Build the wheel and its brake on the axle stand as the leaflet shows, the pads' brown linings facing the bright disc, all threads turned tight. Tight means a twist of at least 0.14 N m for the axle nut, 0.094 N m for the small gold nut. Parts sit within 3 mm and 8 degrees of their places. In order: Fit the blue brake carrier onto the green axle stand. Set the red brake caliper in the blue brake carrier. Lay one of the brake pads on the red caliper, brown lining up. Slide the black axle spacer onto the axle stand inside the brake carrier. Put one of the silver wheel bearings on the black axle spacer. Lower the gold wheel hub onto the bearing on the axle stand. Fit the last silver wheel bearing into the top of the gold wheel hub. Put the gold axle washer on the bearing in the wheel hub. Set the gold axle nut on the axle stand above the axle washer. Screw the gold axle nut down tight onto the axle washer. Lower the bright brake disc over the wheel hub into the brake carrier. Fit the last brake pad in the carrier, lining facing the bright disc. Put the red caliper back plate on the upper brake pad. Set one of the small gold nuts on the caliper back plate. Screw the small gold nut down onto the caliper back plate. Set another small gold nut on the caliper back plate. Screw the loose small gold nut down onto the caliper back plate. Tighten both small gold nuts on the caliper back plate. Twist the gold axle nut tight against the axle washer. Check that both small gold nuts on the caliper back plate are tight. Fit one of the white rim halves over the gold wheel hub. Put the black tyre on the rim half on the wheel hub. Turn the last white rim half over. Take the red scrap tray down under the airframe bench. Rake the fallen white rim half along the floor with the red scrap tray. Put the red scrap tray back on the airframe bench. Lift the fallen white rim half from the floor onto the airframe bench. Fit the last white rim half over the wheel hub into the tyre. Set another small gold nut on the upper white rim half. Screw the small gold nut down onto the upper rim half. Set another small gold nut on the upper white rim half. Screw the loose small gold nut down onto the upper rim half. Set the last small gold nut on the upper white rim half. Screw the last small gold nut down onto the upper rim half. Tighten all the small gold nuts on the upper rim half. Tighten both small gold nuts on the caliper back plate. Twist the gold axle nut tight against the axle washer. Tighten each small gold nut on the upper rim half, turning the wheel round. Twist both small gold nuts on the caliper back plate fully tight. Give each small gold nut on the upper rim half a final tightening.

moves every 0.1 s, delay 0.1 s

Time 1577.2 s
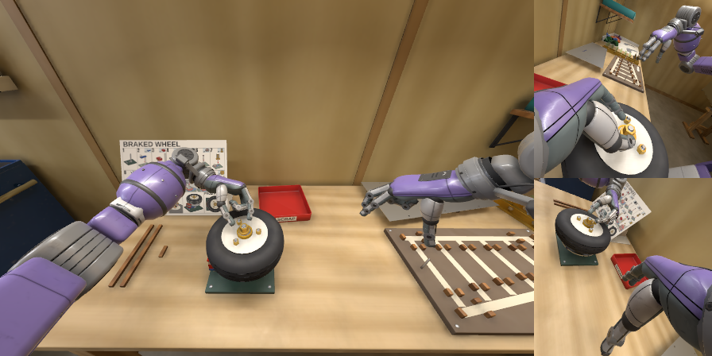C535 R568567314500600500429500571096t515488623i523606624m506606625r490540566e620558245 L484581332532555423408499461017t515476625i515431625m506457574r490460566e425562291 E500534

hold
L496500506505495502500t500496500i500504500
L492501511510491504500e482496493
L492506509508493503500t500495499i500503499
L496510504504497501500t501486497i501512497m500500498r500500498
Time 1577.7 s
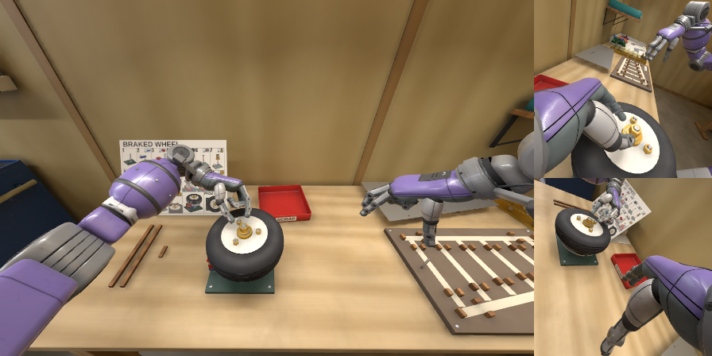C535 R568567314500600500429500571096t515488623i523606624m506606625r490540566e619558245 L483582335535562430411499455013t515473625i516433625m506457574r490460566e422561290 E500534

L500509501t500497500i500502500m500499500r500500501
Lt501493498i501507498m500500498r500500499
Lt499507501i499495501m500500501r500500501
hold
L500501500i499495502
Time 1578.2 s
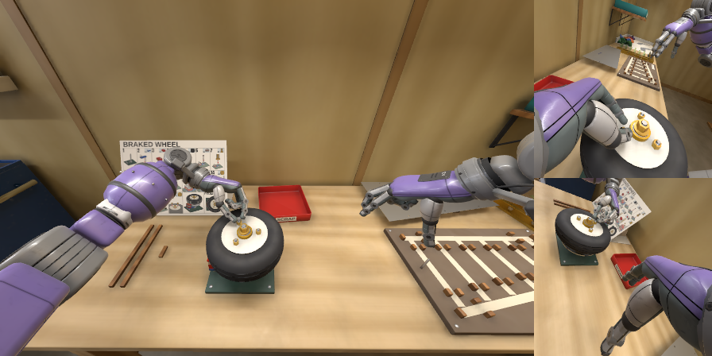C535 R568568314500600500429500571096t515488623i523606624m506606625r490540566e619558245 L482585336536564433412500453002t516465623i516441624m506456573r490460565e420562289 E500534

L500503500500496500500
L499506500500493501500
L499507500500494500500
L499507500500497500500
hold
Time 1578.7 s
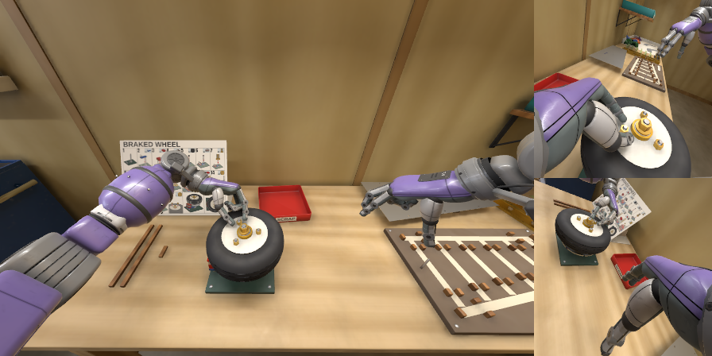C535 R568568314500600500429500571096t515488623i523606624m506606625r490540566e619558245 L482587336540565435415500447011t515471624i515436626m506456574r490460566e418564287 E500534

L500502500
hold
Li499499500
Lt499500501
L500503500500498500500
L500504500500497500500
L500504499500497500500t498500500
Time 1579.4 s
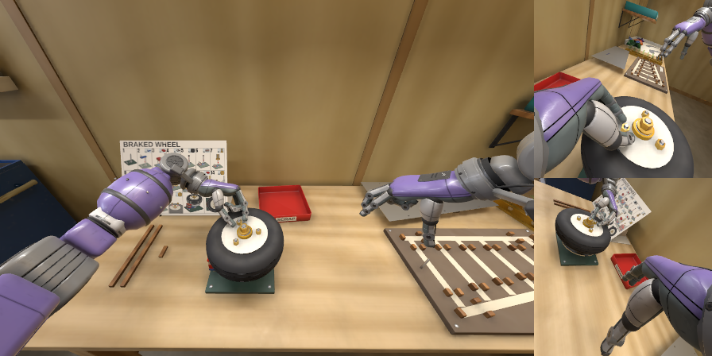C535 R568568314500600500429500571096t515488623i523606624m506606625r490540566e619558245 L482587336542565436417500445010t516471625i515436625m506456574r490460566e417564286 E500534

hold
Lt497500500
hold
Lt496500499i499498500
Lt497496499i500502500
Lt498494499i500504500
Lt498495500
Lt499496500i501505500
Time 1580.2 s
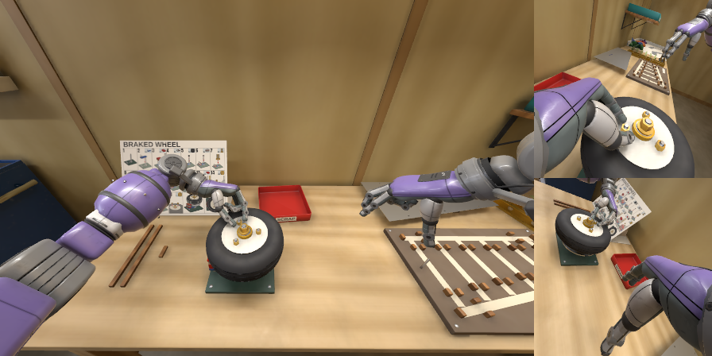C535 R568568314500600500429500571096t515488623i523606624m506606625r490540566e619558245 L482587336544564437418501443007t516469624i515437625m506456574r490460566e416565285 E500534

Lt499501500i501505500
Li500505500
Lt498499499i499502499
Lt499492498i500505498m500500499r500500499
L500503499t500486496i502510496m500500497r500500497
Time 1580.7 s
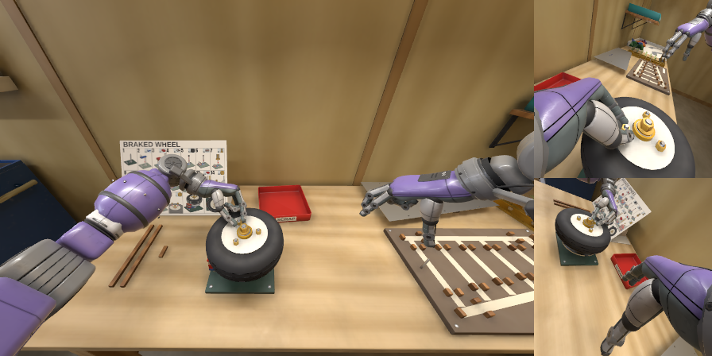C535 R568568314500600500429500571096t515488623i523606624m506606625r490540566e619558245 L482587336544564437418501443004t517468624i516442625m506456574r490460566e416565285 E500534

Lt500484495i502513495
Lm500500497r500500497
Lt500487496m500500497r500500497
Lm500500497
Lm500500497r500499497
hold
Lt500483494i503515494m500500497r500499497
Lt502473489i505524489m500500497
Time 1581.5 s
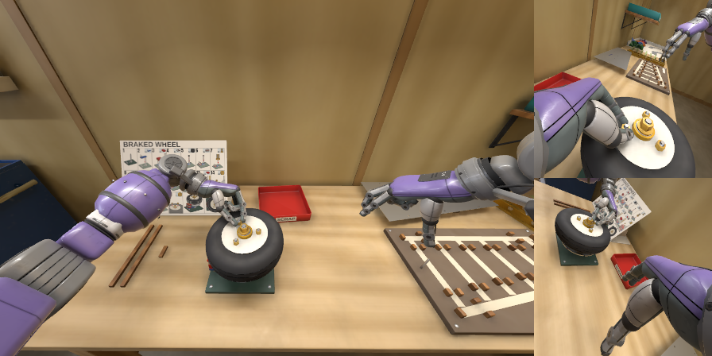C535 R568568314500600500429500571096t515488623i523606624m506606625r490540566e619558245 L482588336544564437418501443001t517466624i516443625m506456568r490459559e416565285 E500534

L499503499t502469486i505528486m500500497r500499498
Lm500499498
L498503498m500499498r500499499
L497503497i505529485r500499499
L496503496500499501500
